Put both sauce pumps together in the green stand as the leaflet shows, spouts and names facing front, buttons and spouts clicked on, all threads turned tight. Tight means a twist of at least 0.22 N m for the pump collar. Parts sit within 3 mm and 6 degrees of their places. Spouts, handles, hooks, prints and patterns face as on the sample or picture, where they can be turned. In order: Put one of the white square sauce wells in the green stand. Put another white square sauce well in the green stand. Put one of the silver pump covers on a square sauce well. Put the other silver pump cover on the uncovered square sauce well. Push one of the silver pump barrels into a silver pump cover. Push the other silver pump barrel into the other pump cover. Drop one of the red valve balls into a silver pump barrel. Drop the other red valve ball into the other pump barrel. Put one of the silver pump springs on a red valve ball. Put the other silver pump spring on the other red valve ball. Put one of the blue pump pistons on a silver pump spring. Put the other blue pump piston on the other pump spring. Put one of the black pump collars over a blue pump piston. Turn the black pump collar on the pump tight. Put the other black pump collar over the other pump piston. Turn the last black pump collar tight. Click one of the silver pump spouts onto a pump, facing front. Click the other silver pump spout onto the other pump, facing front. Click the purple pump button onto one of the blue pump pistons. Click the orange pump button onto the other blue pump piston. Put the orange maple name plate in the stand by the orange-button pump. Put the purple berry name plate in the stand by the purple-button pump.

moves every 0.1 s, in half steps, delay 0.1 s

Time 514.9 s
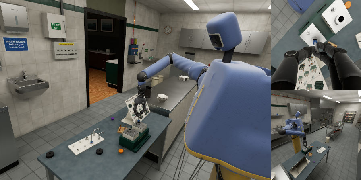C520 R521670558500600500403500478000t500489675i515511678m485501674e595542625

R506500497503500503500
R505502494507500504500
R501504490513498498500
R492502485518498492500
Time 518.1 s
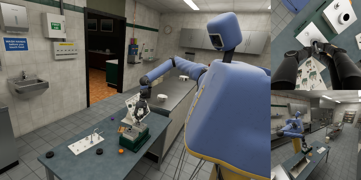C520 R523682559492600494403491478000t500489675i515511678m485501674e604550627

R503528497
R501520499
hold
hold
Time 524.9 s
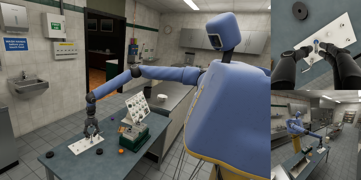C520 R421709519500600500403500478016t500480676i515519678m485518678e508568559

Rt500504500i500495500m500495500
Rt500504500i500495500m500495500
Rt500504500i500495500m500495500
Rt500504500i500494500m500495500
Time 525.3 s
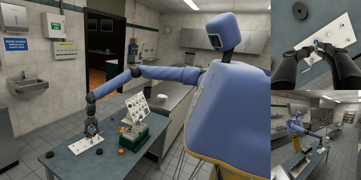C520 R421709519500600500403500478005t500485676i515513678m485512678e508568559

Rt500502499i500497499m500498499
Rt500509496i500492496m500494497
Rt500516492i500487493m500490494
Rt500517492i500485493m500489495
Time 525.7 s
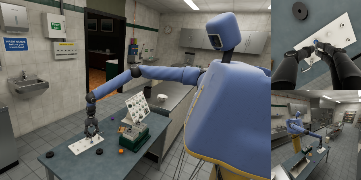C520 R421709519500600500403500478000t500487676i515511678m485508677e508568559

Rt500511495i500487495m500495498
Rt500504498i500491496m500501501
Ri500491497
hold
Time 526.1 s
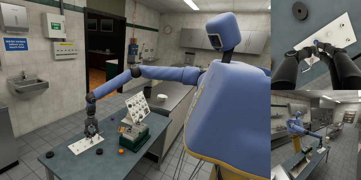C520 R421709519500600500403500478000t500489675i515512678m485503675e508568559

hold
R501482499
R503466497
R504450498
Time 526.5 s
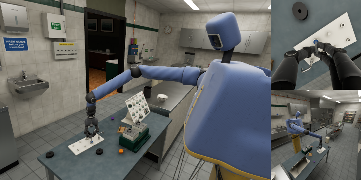C520 R421708519500600500403500478000t500488675i515511678m485503675e508568559

R513440498
R531430501t500508497i500490495m500499499e517456529
R554424503t500509496i500488495m500497499e528450547
R578436506t500511495i500487494m500496498e540454560
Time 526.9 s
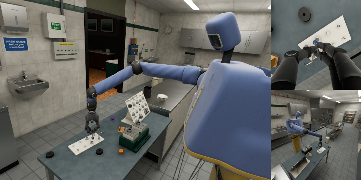C520 R424696519500600500403500478000t500489675i515511678m485503675e511560564

R594452509t500512495i500485494m500495498
R600462509t500514494i500484493m500494498
R601464507t500515493i500483492m500494497
R601466507i500482492m500493497e554478559
